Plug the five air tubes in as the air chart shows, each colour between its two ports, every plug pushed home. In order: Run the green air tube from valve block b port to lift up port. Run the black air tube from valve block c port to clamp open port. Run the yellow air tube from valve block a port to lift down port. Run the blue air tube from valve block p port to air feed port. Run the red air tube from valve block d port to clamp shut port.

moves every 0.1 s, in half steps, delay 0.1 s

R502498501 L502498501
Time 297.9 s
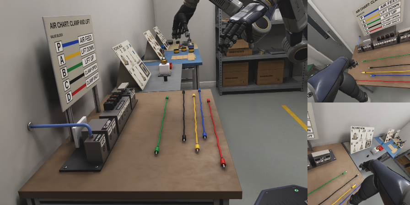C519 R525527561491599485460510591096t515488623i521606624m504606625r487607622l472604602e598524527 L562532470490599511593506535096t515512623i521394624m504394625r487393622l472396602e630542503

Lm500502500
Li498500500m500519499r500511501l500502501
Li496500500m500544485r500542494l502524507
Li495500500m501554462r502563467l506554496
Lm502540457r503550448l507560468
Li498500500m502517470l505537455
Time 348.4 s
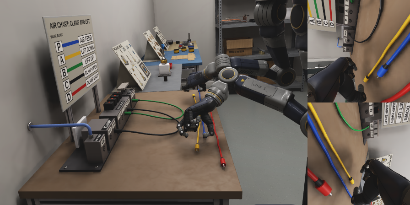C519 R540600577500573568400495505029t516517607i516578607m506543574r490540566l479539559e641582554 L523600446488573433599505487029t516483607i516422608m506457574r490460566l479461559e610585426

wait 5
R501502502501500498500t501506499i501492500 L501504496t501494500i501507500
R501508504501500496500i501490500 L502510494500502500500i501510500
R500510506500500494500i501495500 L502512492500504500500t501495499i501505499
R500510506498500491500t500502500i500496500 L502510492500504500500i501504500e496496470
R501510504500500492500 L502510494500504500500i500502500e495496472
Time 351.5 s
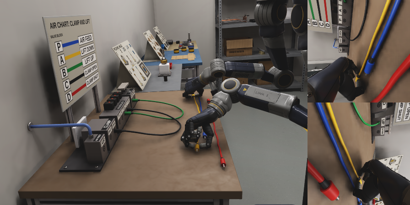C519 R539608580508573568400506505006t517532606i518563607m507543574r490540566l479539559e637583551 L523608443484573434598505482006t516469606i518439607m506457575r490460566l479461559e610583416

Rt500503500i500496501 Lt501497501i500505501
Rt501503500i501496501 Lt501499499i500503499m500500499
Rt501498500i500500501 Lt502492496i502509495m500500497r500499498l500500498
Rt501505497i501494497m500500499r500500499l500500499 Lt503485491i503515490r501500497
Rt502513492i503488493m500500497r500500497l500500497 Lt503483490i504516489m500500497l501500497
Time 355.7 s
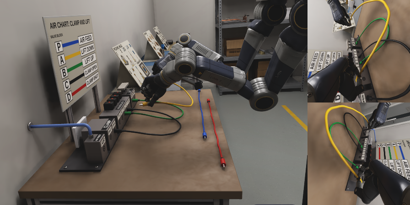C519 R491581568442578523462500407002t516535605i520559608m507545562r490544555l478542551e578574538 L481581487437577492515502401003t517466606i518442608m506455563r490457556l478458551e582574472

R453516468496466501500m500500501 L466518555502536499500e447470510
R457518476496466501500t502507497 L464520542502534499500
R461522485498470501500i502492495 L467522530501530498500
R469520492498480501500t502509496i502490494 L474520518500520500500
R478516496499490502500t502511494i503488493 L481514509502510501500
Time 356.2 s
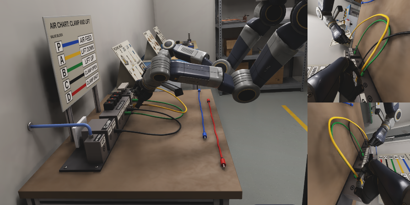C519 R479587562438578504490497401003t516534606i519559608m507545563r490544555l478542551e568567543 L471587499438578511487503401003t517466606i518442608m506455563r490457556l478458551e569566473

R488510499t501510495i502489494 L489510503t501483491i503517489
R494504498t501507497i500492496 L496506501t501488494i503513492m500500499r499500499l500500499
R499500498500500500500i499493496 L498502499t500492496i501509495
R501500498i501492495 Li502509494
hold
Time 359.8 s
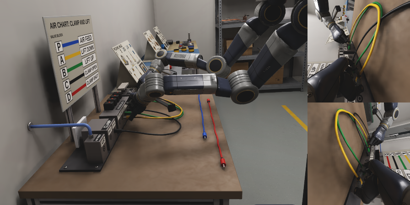C519 R473599564440580505487496401003t516534606i519558608m507545563r490544555l478542551e566565546 L465598499435575509491503400003t517466606i519442608m506455563r489457555l478458550e568567470

R496498501 L496498499
R498498499 L496498499
R498498499 L498498499
hold
hold
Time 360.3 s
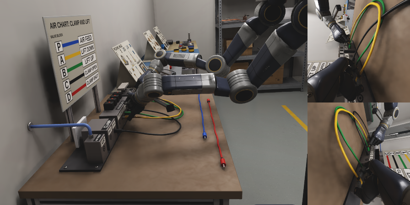C519 R471599564440580505487496401003t516534606i519558608m507545563r490544555l478542551e565564547 L463598499434575508492504400003t517466606i519442608m506455563r489457555l478458550e567566470

hold
R501498498 L501498498
L498498499
R498498499
R496498499 L496498499
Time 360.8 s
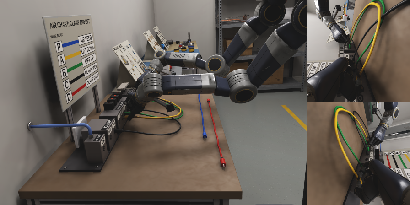C519 R471599564440580505487496401003t517534606i519558608m507545563r490544555l478542551e565564547 L463598499435575509492504400003t517466606i519442608m506455563r489457555l478458550e567566470

R494498500501500502500 L492498498t502490495i501511493l500500501
R491498504501500504500t501509495i501491494 L488498497t502488494i502512492
R486498505500500506500t501511494i501489493 L485498496499500502500t502486493i503514491
R484498504t501513493i502487492 L485498496t502484492i503516490
R484496504501502504500t502515492i503485491 L484498498t502483491i502517489
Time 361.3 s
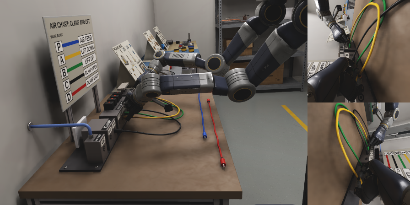C519 R469599564438578505487496401003t517534606i518559607m507545563r490544555l478542551e564563548 L461598499434575509491504400003t518466606i520442607m506455563r489457555l477458551e565565470

R484496506t502517491i504484490 L480498497t502482490i502518488
R482498505t501517491i502483489 L479498494
R481498507 L479498494e484486504
R483498508 L481498493
R486496506 L481498493
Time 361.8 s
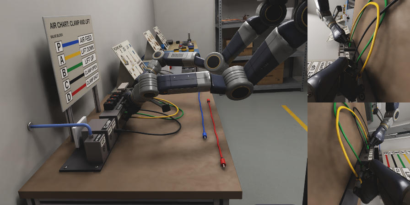C519 R467598565437578505487496401003t519535605i519559607m507545563r490544555l478542551e563561549 L460598499435575509490504401003t520466606i519442607m506455563r489457555l477458551e563563470

hold
R486498506
hold
hold
R491498504 L489498495
R498498501 L495498496
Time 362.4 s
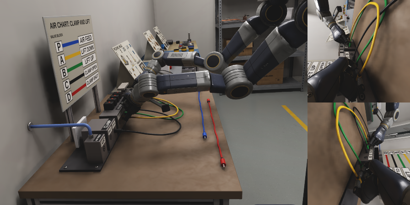C519 R467598565437577505487496401003t519535605i519559607m507545563r490544555l478542551e563561549 L460598499434575509490503401003t520466606i519442607m506455563r489457555l477458551e563563470

R502498499 L501498496
R507498496e503504488 L509498498
R510498494 L511500499
R512498495t499515491i503484489 L513500497t501483490i503516490l501500500
Rt499513493i503486491 Lt500486492i502514492
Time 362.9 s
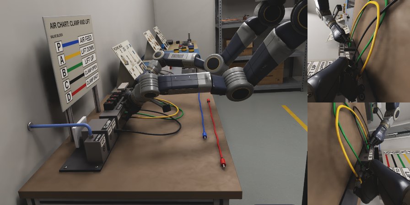C519 R468598564437577506486496401002t518535606i519559608m507545563r490544555l478542551e564563546 L460598499434574508492504400003t518466606i519442608m506455563r489457555l478458551e565565471

Rt500514492i503485490 Lt501484491i503516490
R507496496t501516491i504483488 Lt502483490i504517488
Rt501517490i504482487 L509498498t503482489i504518487
Rt501513493i503486491 Lt502486492i502514491
R505498497t500505498i501495497 L504498499t501495497i501505497
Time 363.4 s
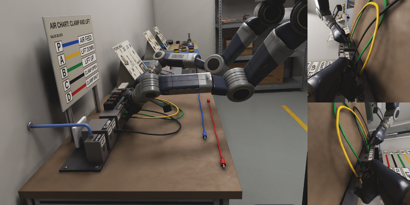C519 R468599564437577506486496401002t516535606i519559608m507545563r490544555l478542551e564563546 L460598499434575508492504400003t517466606i519442609m506455563r489457555l478458551e565565471

R501498498t500499500i499501500 L502498499t500501500i499499500
Rt500497500i499502500 L502498501t500503500i498497500
R502496499t500496501i499504500 L502498501t500504502i499496500
R511490497t500496501i499505500 L513492497t500505501i499496499
R524482494t500490501i499512500m500499505r500498504l500498504 L524484496t499511500i498486499m500501505r500502504l501502504
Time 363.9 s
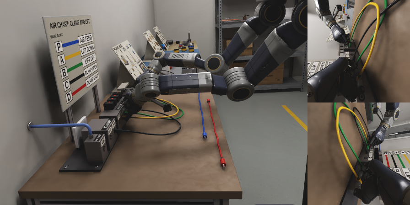C519 R469598564437577506487496401009t516530607i518563608m507545563r490544555l478542551e564563546 L461598499434575509491504400009t517470608i518438609m506455563r489457555l478458551e566565471

R533466494t499487501i498515500m500498507r500499503l500499503 L532468496500498500500t498513501i498483499m500502507r500501503l500501503
R536452496500504500500m500498508r500498506l501498505 L535454495500494500500t498510500i499488500m500502507r501502506l501502506
R548454505500516500500t499494499m500500506r500499503l501499503 L542456489500484500500i499495500m500500506l500501503
R560466515499528502500 L550466483500474500500t500502499m500500504l500500503e555524511
R561480519501532502500t501499499m500501502r500500502l500500502 L553480479500468500500m500500503r500500502l500500502
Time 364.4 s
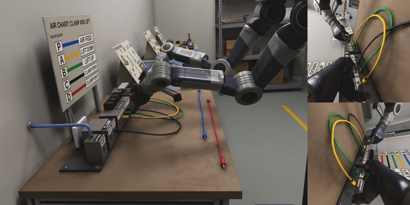C519 R481588566437577513475496403029t515517607i516578608m507544573r490541561l479539556e572571541 L472588496433575501503504400029t515483607i516423608m506456572r490460562l478461557e577570473

R559490520502534501500 L551488479500464500500r500500502l501501502
R556496522502536501500m500500501r500500502l500500502 L550496478500464500500r500500502l501501502
R554500521500536500500r500500502l500500502e554528477 L550498478500466500500r500500502
R554500521499534502500r500500502e555526480 L550500478500466500500r500500502
R556498522501534502500 L550500476500466500500
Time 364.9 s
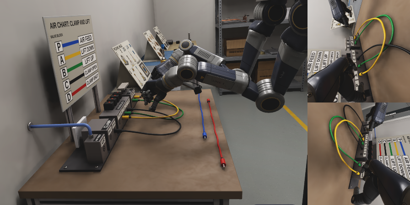C519 R496586573444576534445496417029t516517607i516578608m507544574r490541565l478539559e588580535 L486587490437575479535504407029t516484607i516423608m506457574r490460565l479461559e595578469

R556498522502536501500r500499501 L550498476500466500500
R556500522502536501500r500499501l501500500 L550498478500466500500e548510482
R556500524502536501500 L550498478500464500500
R556498524502536501500 L550498478498464499500
R554498523502534501500 L550500476498466499500
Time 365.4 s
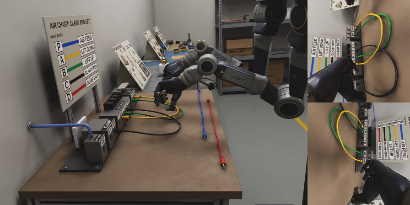C519 R512586580459575552420497440029t516517607i516578608m507544574r490540566l479539559e607585535 L499586483446574460564504423029t516484607i516423608m506457574r490460566l479461559e608582463

R554500523502534501500 L550500476500466500500
R554500521501536502500 L548500476500464500500
R554498521501536502500 L548498478500464500500
R554496523501536502500 L550500478500466500500
R554498523502536501500 L548504476500466500500e503506480
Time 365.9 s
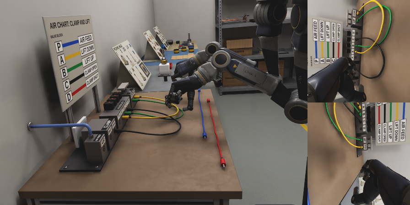C519 R527586587477574564405496470029t516517607i516578608m507544574r490540566l479539559e625586541 L513586477461574445585505447029t516484607i516422608m506457574r490460566l479461559e613584455

R554504523500536500500 L546510475501464498500e496506478
R554512523500536500500 L546516477501464498500e492504477
R552520523502536501500 L543522479498464499500e490504476
R548528522501534502500 L541530480498466499500e488506476
R544536520499528502500 L539538480501472498500e491506471
